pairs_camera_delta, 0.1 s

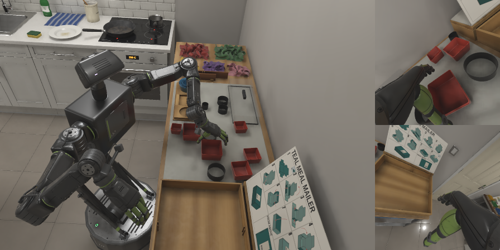R -187 276 906, -5 72 69, 90 33 -28, 96, tips 15 -12 123, 21 106 124, 4 106 125, -13 107 122, -28 104 102. L 129 97 1435, -4 72 69, -100 -5 -1, 96, tips 15 26 115, 21 -119 115, 4 -121 117, -13 -121 113, -27 -114 95. Base. Camera 1140, 5 -72 -69

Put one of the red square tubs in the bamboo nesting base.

R: position x=+0 y=+0 z=+0 rotation rx=-0.1 ry=+0.0 rz=+0.0 | L: position x=+0 y=+2 z=+1 thumb thumb_x=+0 thumb_y=-1 thumb_z=+1 index index_x=+0 index_y=+2 index_z=+2 middle middle_x=+0 middle_y=+3 middle_z=+2 ring ring_x=+0 ring_y=+2 ring_z=+1 little little_x=-1 little_y=+1 little_z=+1 | base forward=+0 left=+0 turn_left=+0.0
